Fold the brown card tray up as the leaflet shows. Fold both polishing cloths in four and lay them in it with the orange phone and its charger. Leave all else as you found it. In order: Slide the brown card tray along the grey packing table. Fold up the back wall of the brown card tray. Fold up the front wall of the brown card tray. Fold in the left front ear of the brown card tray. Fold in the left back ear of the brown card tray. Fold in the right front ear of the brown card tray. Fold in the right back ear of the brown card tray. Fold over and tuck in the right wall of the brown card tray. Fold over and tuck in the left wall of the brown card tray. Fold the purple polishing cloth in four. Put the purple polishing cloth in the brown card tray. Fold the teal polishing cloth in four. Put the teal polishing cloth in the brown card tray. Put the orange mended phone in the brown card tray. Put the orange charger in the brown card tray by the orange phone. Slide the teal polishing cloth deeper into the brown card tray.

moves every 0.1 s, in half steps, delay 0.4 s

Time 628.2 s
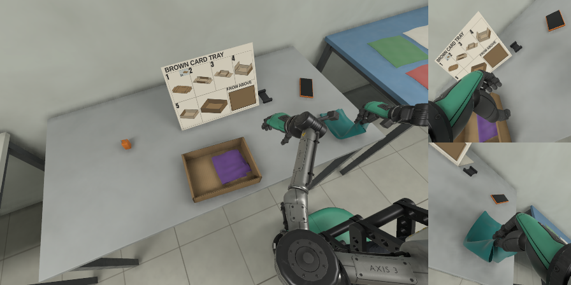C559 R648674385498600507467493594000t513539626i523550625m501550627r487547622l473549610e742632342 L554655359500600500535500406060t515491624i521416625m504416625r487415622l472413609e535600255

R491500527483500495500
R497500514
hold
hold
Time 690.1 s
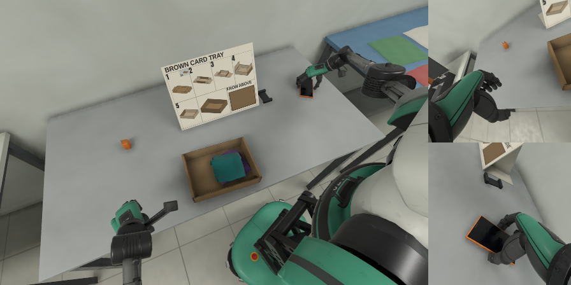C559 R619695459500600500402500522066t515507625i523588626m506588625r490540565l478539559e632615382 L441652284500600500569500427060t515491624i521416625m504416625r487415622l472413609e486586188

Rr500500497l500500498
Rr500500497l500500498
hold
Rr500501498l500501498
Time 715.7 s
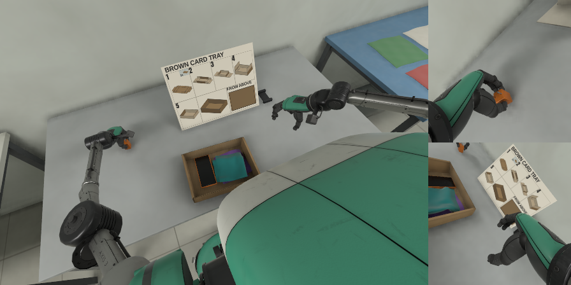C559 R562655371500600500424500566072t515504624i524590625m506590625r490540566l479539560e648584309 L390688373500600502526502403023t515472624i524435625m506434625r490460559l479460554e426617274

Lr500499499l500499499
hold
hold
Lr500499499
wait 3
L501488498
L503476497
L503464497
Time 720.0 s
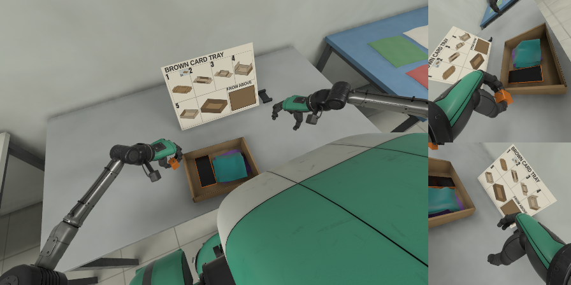C559 R562655371500600500424500566072t515504624i524590625m506590625r490540566l479539560e648584309 L458665335501600502426502433023t515472624i524435625m506434625r490457556l478458551e410608242

L559498467500524500500
L559498467501526498500
L560498470501526498500e503504517
L560500468500526500500e504504520
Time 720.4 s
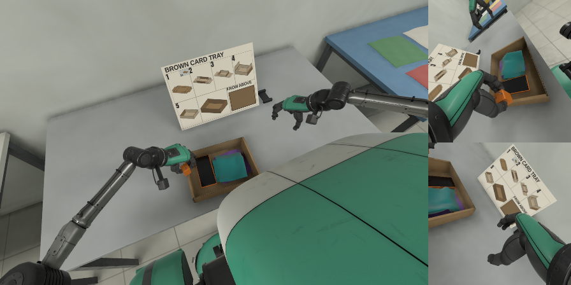C559 R562655371500600500424500566072t515504624i524590625m506590625r490540566l479539560e648584309 L469665329501600501416501445023t515472624i524435625m506434625r490457556l478458551e411610243

L560500468500526500500e507506523
L556500468498524499500
L536506479498514499500
L517514490500506500500
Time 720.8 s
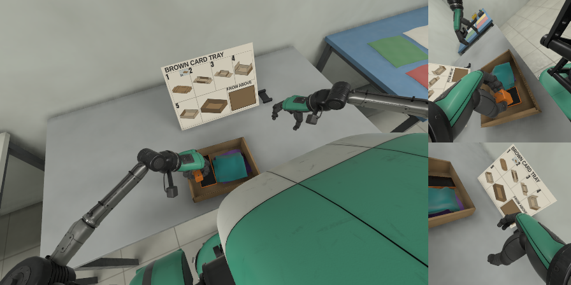C559 R562655371500600500424500566072t515504624i524590625m506590625r490540566l479539560e648584309 L483665322501600501407502464023t515472624i524435625m506434625r490457556l478458551e411611246

L504518495
L502516496
L501510498
hold
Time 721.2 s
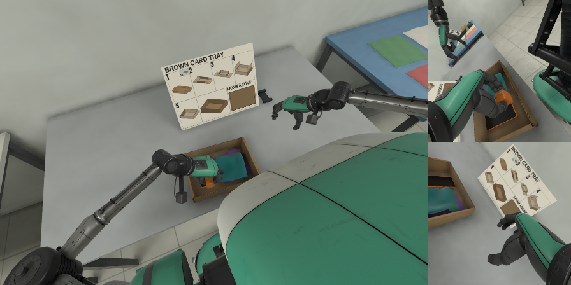C559 R563655371500600500424500566072t515504624i524590625m506590625r490540566l479539560e648584309 L489667318501600501404501472023t515472624i524435625m506434625r490457556l478458551e413613249

hold
hold
L500506500
L499514502
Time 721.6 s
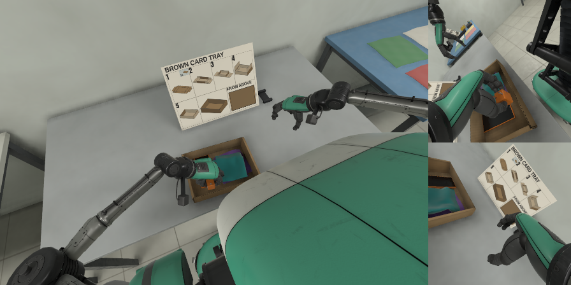C559 R562655371500600500424500566072t515504624i524590625m506590625r490540566l479539560e648584309 L490669318502600501404502472023t515472624i524435625m506434625r490457556l478458551e413613249

L498518504
L498518504
L499520502
L498524499
L499526497
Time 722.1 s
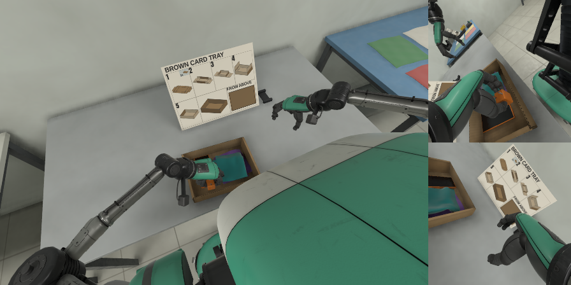C559 R562655371500600500424500566072t515504624i524590625m506590625r490540566l479539560e648584309 L489672318502600501404502472023t515472624i524435625m506434625r490457556l478458551e414614249

L501526498
L500526500
L499526502
L500526500
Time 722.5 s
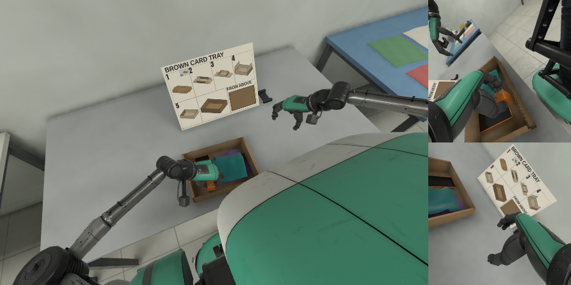C559 R562655371500600500424500566072t515504624i524590625m506590625r490540566l479539560e648584309 L489676318502600501404502472023t515472624i524435625m506434625r490457556l478458551e414616249

L501526498
L500520500
L500512500
L500508500
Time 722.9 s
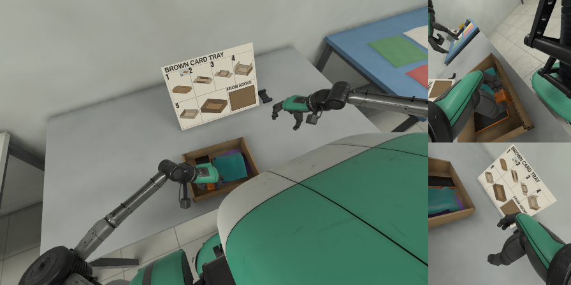C559 R562655371500600500424500566072t515504624i524590625m506590625r490540566l479539560e648584309 L489682318502600501404502472023t515472624i524435625m506434625r490457556l478458551e415618249

L500508500
L500508500
L500508500
hold
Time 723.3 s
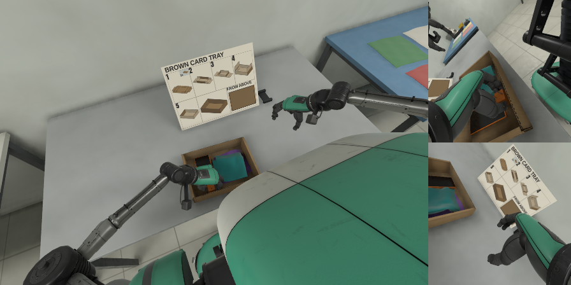C559 R562655371500600500424500566072t515504624i524590625m506590625r490540566l479539560e648584309 L489685318501600501404502472023t515472624i524435625m506434625r490457556l478458551e416620249

hold
L501500498
hold
hold
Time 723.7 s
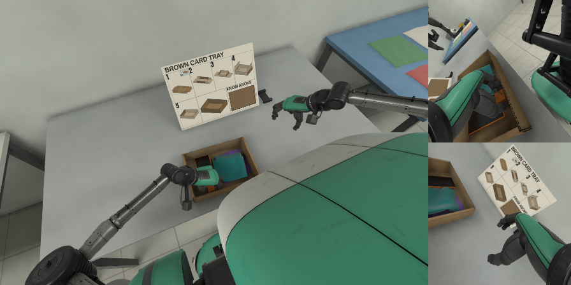C559 R562655371500600500424500566072t515504624i524590625m506590625r490540566l479539560e648584309 L489687319501600501404502472023t515472624i524435625m506434625r490457556l478458551e416620249

L500502500
hold
L500502500
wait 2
Lt500491498i499505499m500504499
Lt500499500i500501500m500501500
Lt500501500i500499500m500499500
Lt500501500i500498500m500498500
Lt500502500i500497500m500497500
Lt500502500i500497500m500497500
Lt500506500i500494500m500494500r500501502l500501501
Lr500502506l501503503
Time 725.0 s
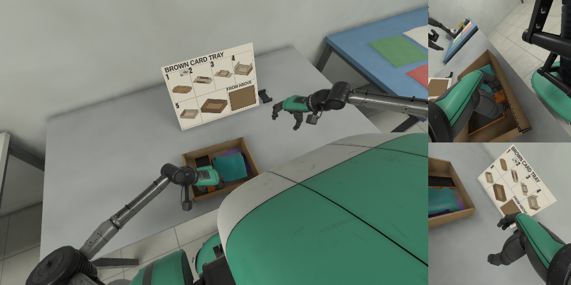C559 R563655371500600500424500566072t515504624i524590625m506590625r490540566l479539560e648584309 L489687318501600501404502472027t515475624i524433625m506433625r490457556l478458551e416620249

Li500496500l501502505
Lr500501503l500501503
Lr500500502l500500502
Lr500500502l500500502
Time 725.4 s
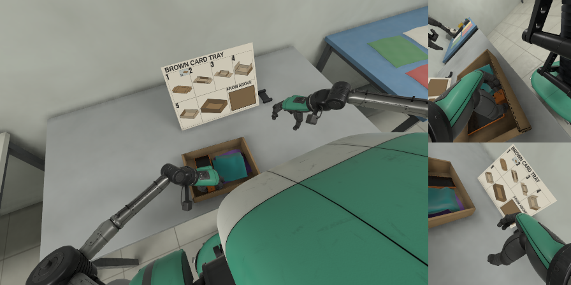C559 R562655371500600500424500566072t515504624i524590625m506590625r490540566l479539560e648584309 L489687318501600501404502472037t515479624i524428625m506427625r490459558l478460553e416620249

Ll501501502
Lr500500502l501500502
Lr500500502l500500502
Lr500500502
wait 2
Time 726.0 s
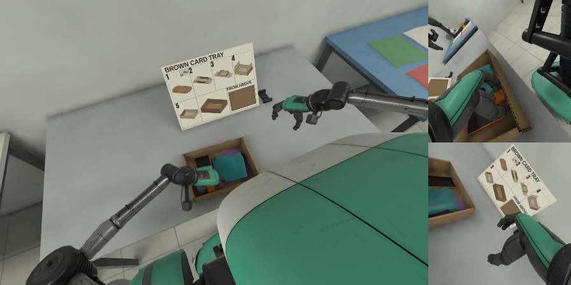C559 R562655371500600500424500566072t515504624i524590625m506590625r490540566l479539560e648584309 L489687318501600501404502472040t515481624i524426625m506426625r490460565l479461559e416620249

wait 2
L500492500
L500482500
L500474500
L500472500
L498472499
L500472500
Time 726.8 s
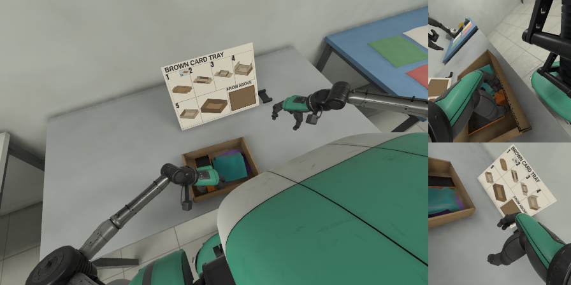C559 R562655371500600500424500566072t515504624i524590625m506590625r490540566l479539560e648584309 L489686319501600501404502472040t515481624i524426625m506426625r490460566l478461559e416620249

L499472502
L499472502
L500472500
L500472500
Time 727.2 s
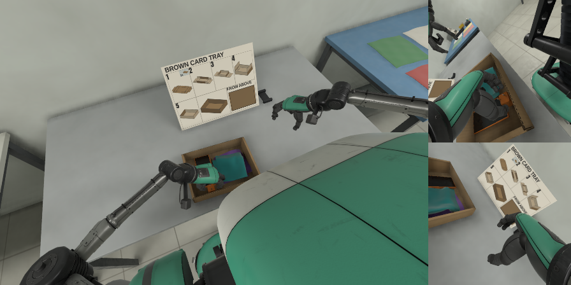C559 R562655371500600500424500566072t515504624i524590625m506590625r490540566l479539560e648584309 L489679319501600501404502472040t515481624i524426625m506426625r490460566l478461559e415618249

L500478500e494486504
hold
hold
hold
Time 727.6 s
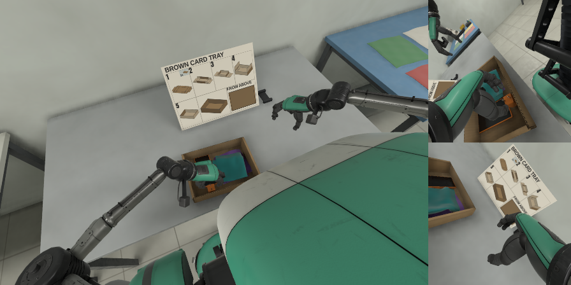C559 R562655371500600500424500566072t515504624i524590625m506590625r490540566l479539560e648584309 L489674319502600501404502472040t515481624i524426625m506426625r490460566l478461559e414616249

hold
L491484500500496500500t500505500i500494500m500494500
L483470499499492502500t500508500i500492500m500492500
L478462499499488502500
L478464499499488502500
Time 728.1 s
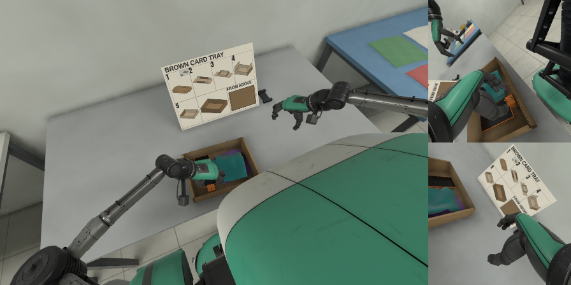C559 R562655371500600500424500566072t515504624i524590625m506590625r490540566l479539560e648584309 L489673319501600501404502472040t515481624i524426625m506426625r490460566l478461559e414615249

L478462501499488502500
L476464500499488502500t500502500i500498500m500498500
L460474497500482500500t500507500i500493500m500493500
L442486492500474500500t500512500i500488500m500488500
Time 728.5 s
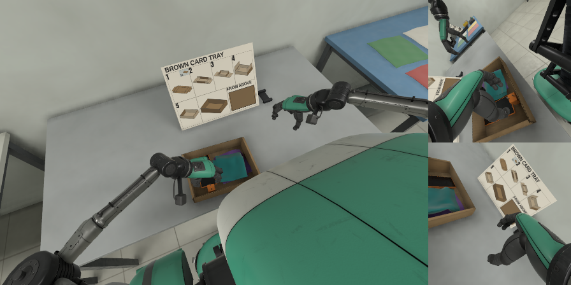C559 R562655371500600500424500566072t515504624i524590625m506590625r490540566l479539560e648584309 L485666319501600501406501465055t515488624i524418625m506418625r490460566l478461559e412611246

L431490489498468499500t500516500i499484500m500484500
L429490488498468499500t500517499i499483499m500483500
L430490491500470500500t500512499m500487500
L430492491499470502500
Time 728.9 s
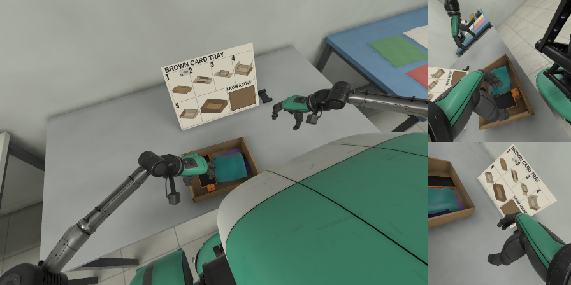C559 R563655371500600500424500565072t515504624i524590625m506590625r490540566l479539560e648584309 L477661318500600501411500453068t515494624i524411626m506412625r490460566l478461559e409607239

L430492491499468502500
L430492491500468500500
L431490489500470500500
L431490489500470500500
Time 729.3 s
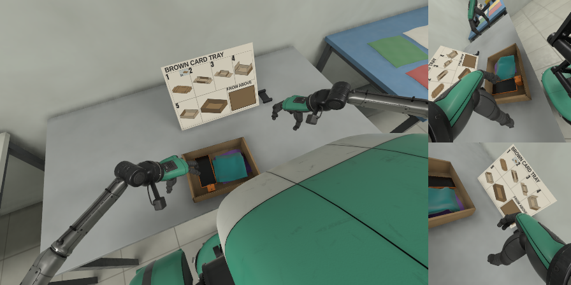C559 R562655371500600500424500566072t515504624i524590625m506590625r490540566l479539560e648584309 L463659316500600500424500435096t515511623i523394624m506394626r490460566l478461559e408601227

L430490491500470500500
L430492491500468500500
L430492491499468502500
L430490491499470502500
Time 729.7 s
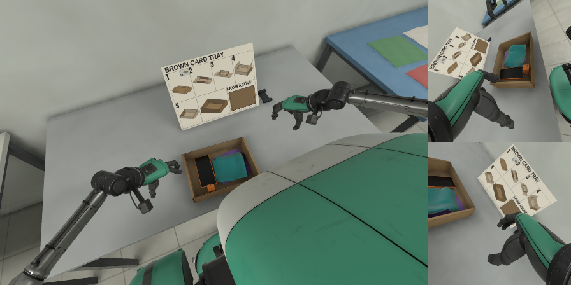C559 R562655371500600500424500566072t515504624i524590625m506590625r490540566l479539560e648584309 L449657314500600500440500420096t515512623i523394624m506394626r490460566l478461559e409595217

L430490491500470500500
L434492490500470500500
L458496492
L484498497499492502500
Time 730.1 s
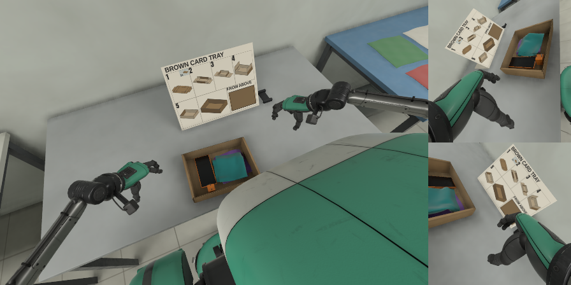C559 R562655371500600500424500566072t515504624i524590625m506590625r490540566l479539560e648584309 L434655312500600500459500409096t515512623i523394624m506393626r490460566l478461559e411590210

hold
L502498501500500500500
hold
hold
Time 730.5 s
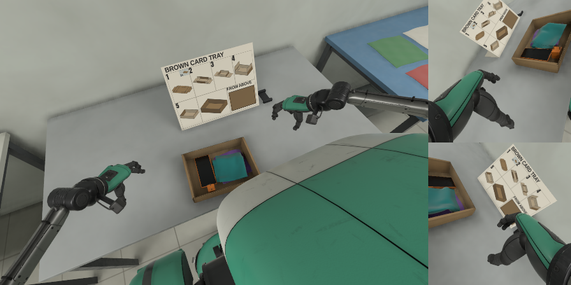C559 R562655371500600500424500566072t515504624i524590625m506590625r490540566l479539560e648584309 L425654311500600500472500404096t515512623i523394624m506393626r490460566l478461559e412587207

L532504512500496500500t500493501i500503501m500503500
L566506523500492500500t500488501i500508501m500509500
L585508529500490500500t500485501i500511501m500512500
L585506529500488500500t500487500i501511500m500511500
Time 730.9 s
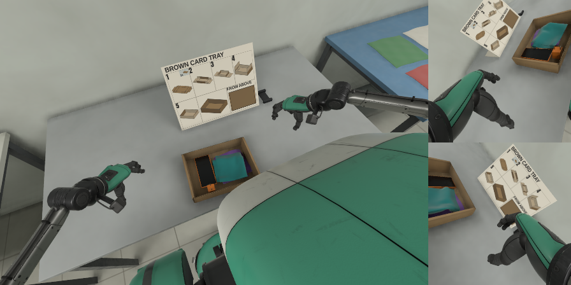C559 R562655371500600500424500565072t515504624i524590625m506590625r490540566l479539560e648584309 L425654311500600500473500404096t515512623i523395624m506394626r490460566l478461559e412587207

L585506529500488500500t500488500i501510500m500512500
L584506529502488501500t500486500i500511500m500512500e490534557
L584508529502490501500t500491500i500511500m500512500
L584508529500490500500t500494500i500510500m500511500
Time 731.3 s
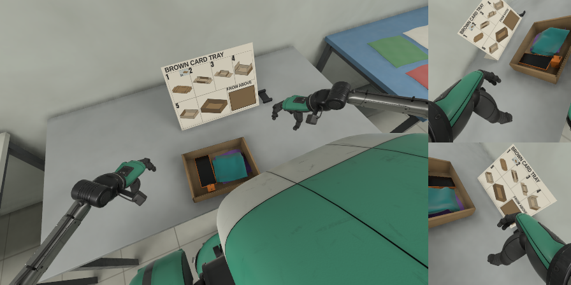C559 R563655371500600500424500566072t515504624i524590625m506590625r490540566l479539560e648584309 L442656317500600500480500402073t515495624i524408626m506406625r490460566l478461559e410592213

L584510527500488500500t500495500i500501500m500502500
L584508527500488500500t501480497i499506499m500507498r500500498l501499498
L584506529500490500500t500501500i500501500m500501500r499500500l501500500
L584506529500490500500t501490498i499510499m500510498r500500499l500500499
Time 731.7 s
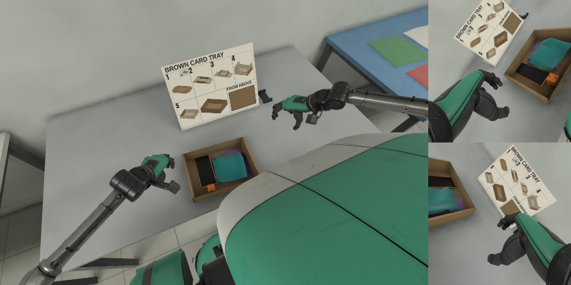C559 R562655371500600500424500565072t515504624i524590625m506590625r490540566l479539560e648584309 L457657322500600500486500401050t515484624i524420626m506420626r490460566l478461559e408600226

L584508529500488500500t500510501i500501500m500500501r500500501l500500501e529546592
L584508529502488501500r500500501l500500501e535542592
L584508529502490501500
L584508527500490500500
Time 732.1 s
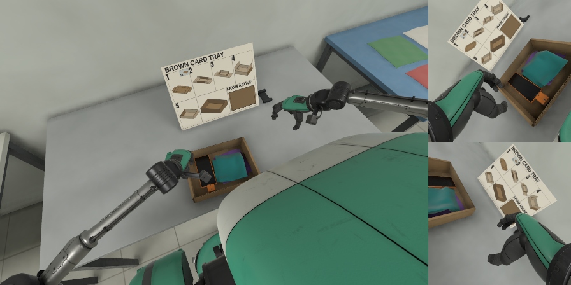C559 R562655371500600500424500566072t515504624i524590625m506590625r490540566l479539560e648584309 L474659327500600500494500400037t515476624i523424625m506425625r490460565l479461559e411611243

L584506527500490500500
L584508529500490500500
L582508528500488500500
L580508527500488500500t500498500i500501500m500501500e570518569
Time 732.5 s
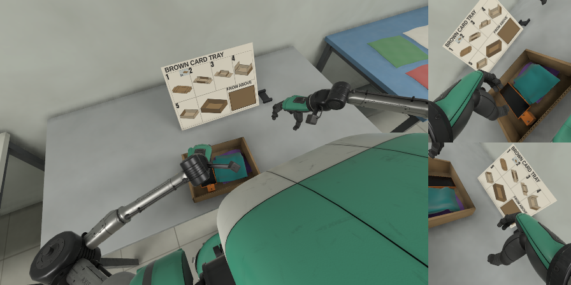C559 R562655371500600500424500566072t515504624i524590625m506590625r490540566l479539560e648584309 L491661333500600500502500400043t515482624i523424625m506424625r490460566l479461559e420620261

L565516520502490501500t500495500i500502500m500503499
L548522515502490501500t500498500m500501500
L538530508500490500500
L535528509500490500500
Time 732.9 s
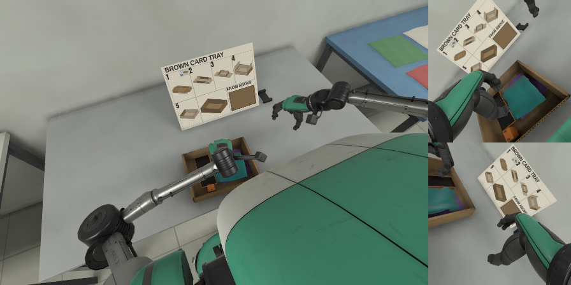C559 R562655371500600500424500566072t515504624i524590625m506590625r490540566l479539560e648584309 L508663339500600499510499401043t515482624i523424625m506424625r490460566l479461560e434626276

L535528509500492500500t500501500
L535528509502492501500
L522530505
L508532501
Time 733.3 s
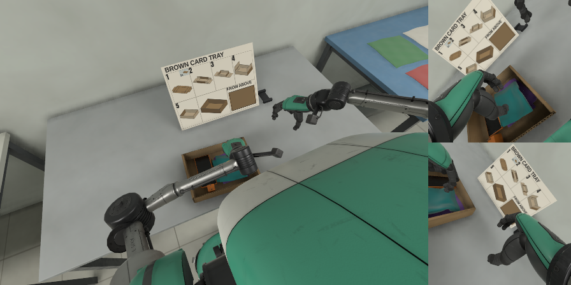C559 R562655371500600500424500565072t515504624i524590625m506590625r490540566l479539560e648584309 L517668341500600500517500402039t515480624i523426625m506425625r490460566l479461560e444630282

L500532500
L500530500
L500520500
hold
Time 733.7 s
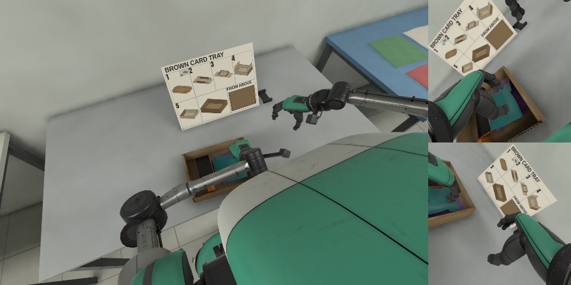C559 R563655371500600500424500566072t515504624i524590625m506590625r490540566l479539560e648584309 L522674343499600500521500402040t515480624i523426625m506425625r490460566l479461560e449633283

hold
hold
L498506499
L498514499e496500498
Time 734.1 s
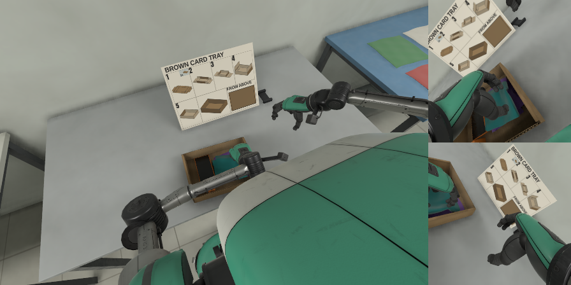C559 R563655371500600500424500566072t515504624i524590625m506590625r490540566l479539560e648584309 L522679343499600500521500402040t515480624i523426625m506425625r490460566l479461560e449634282

L499520497e497500497
L499520497e499502497
L499520497503498499500
L498520499
L498520499
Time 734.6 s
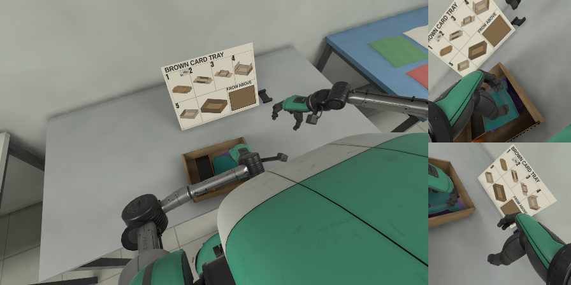C559 R562655371500600500424500566072t515504624i524590625m506590625r490540566l479539560e648584309 L521681343499600500521500402040t515480624i523426625m506425625r490460566l479461560e449634281

L498520499
L501516498
L501514498
L500512500
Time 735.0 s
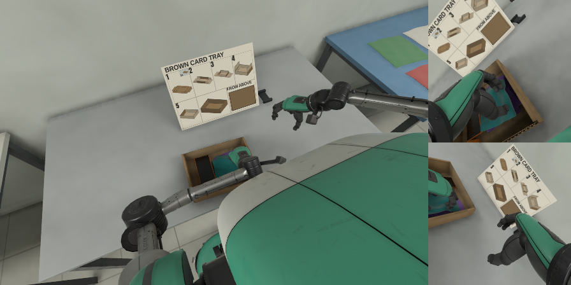C559 R563655371500600500424500566072t515504624i524590625m506590625r490540566l479539560e648584309 L521685342500600501522501402040t515480624i523426625m506425625r490460566l479461560e449635280

L500510500
L500510500
L500510500
L500508500
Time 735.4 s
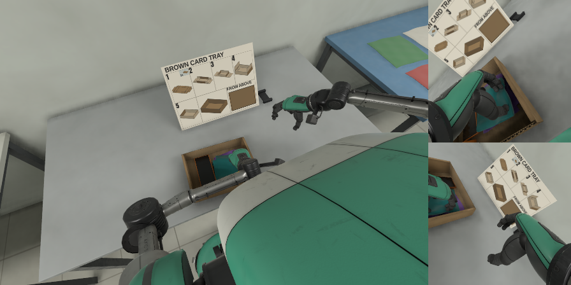C559 R563655371500600500424500566072t515504624i524590625m506590625r490540566l479539560e648584309 L521688342500600501522501402040t515480624i523426625m506425625r490460566l479461560e450637279

Li501499500
hold
hold
L498494499
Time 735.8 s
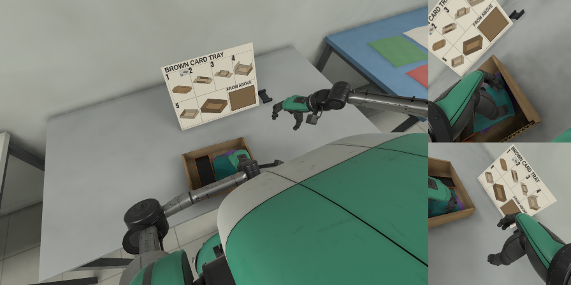C559 R563655371500600500424500566072t515504624i524590625m506590625r490540566l479539560e648584309 L521690342500600502522502402040t515481624i523426625m506425625r490460566l479461560e450637279

L498486499m501500500
L499480502
L500478500
L500476500
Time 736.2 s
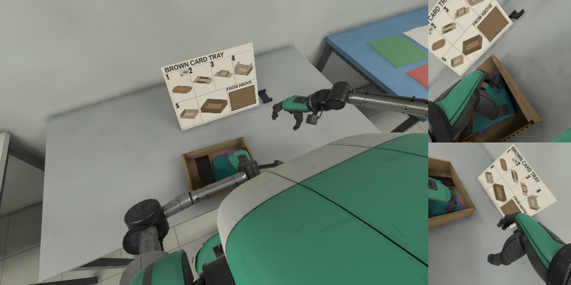C559 R563655371500600500424500566072t515504624i524590625m506590625r490540566l479539560e648584309 L521690342500600502522502402040t515481624i524426625m506425625r490460566l479461560e450637279

L500474500m499500500e496488509
L500472500
L500472500
L500474500
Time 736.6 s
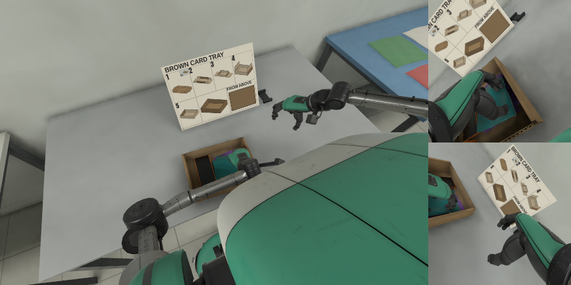C559 R562655371500600500424500565072t515504624i524590625m506590625r490540566l479539560e648584309 L521686342500600502522502402040t515481624i524425625m507425625r490460566l479461560e449636279

L500476500
L500480500
L500484500
L500490500
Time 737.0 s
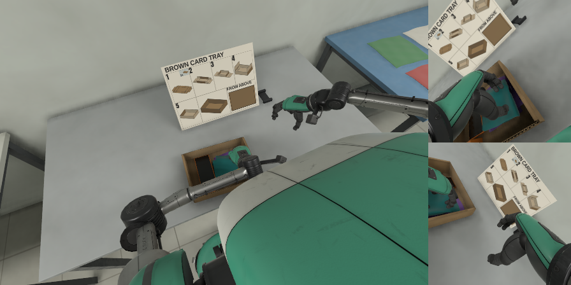C559 R563655371500600500424500566072t515504624i524590625m506590625r490540566l479539560e648584309 L521680342500600502522502402040t515481624i524425625m506425625r490460566l479461560e449634281

hold
L500498500
hold
L500494500t500503500i499497500m500497500
